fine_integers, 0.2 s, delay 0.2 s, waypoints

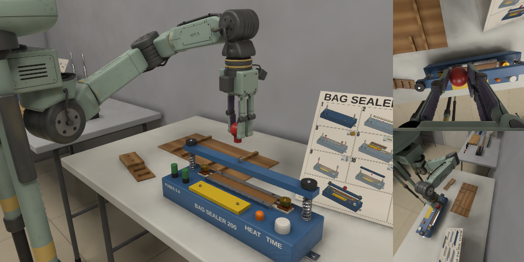R 559 -314 201, 1 1 -100, -17 -98 -1, 37. Base. Camera -24 -796 462, 64 70 -33, 73 -68 -4
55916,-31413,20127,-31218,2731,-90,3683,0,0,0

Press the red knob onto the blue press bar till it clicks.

51491,-35708,20151,-31283,2888,-15,2775,-13,1,1
